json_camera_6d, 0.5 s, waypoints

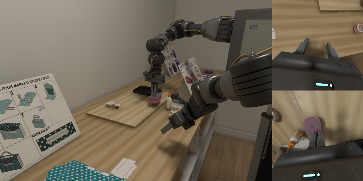R 107 17 1291, -5 95 31, -85 -20 49, 5. L 136 155 883, -47 56 68, 73 -18 66, 60. Base. Camera 491, 4 -95 -30
{"right": {"position": [0.107, 0.017, 1.291], "rotation": [-0.529, 0.237, -0.814, -0.847, -0.202, 0.492], "gripper": 0.005}, "left": {"position": [0.136, 0.155, 0.883], "rotation": [-0.489, -0.810, 0.324, 0.733, -0.180, 0.655], "gripper": 0.060}, "base": [0.000, 0.000, 0.000]}

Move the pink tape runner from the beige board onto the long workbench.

{"right": {"position": [0.078, 0.050, 1.182], "rotation": [-0.857, 0.118, -0.502, -0.513, -0.283, 0.810], "gripper": 0.000}, "left": {"position": [0.137, 0.155, 0.883], "rotation": [-0.489, -0.811, 0.321, 0.733, -0.183, 0.655], "gripper": 0.060}, "base": [0.000, 0.000, 0.000]}
